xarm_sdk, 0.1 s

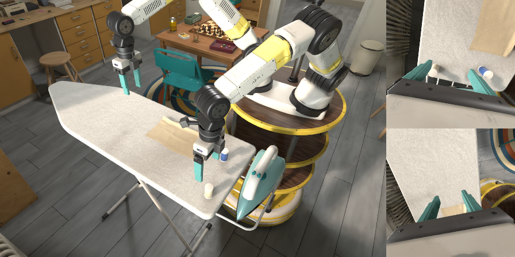R 548 -492 1036, 0 0 -100, -100 -3 0, 59. L 672 -41 961, 0 0 -100, -100 -3 0, 100. Camera 1131 216 1609, -61 -42 -67, -57 82 0
right.set_servo_cartesian([548.2, -491.6, 1035.8, 179.9, 0.1, -88.5])
right.set_gripper_position(460)
left.set_servo_cartesian([671.8, -40.8, 961.2, 179.8, -0.2, -88.4])
left.set_gripper_position(769)

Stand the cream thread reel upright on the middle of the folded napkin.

right.set_servo_cartesian([548.8, -491.3, 1035.6, 179.9, 0.0, -88.5])
left.set_servo_cartesian([679.1, -35.2, 960.5, 180.0, -0.2, -88.4])
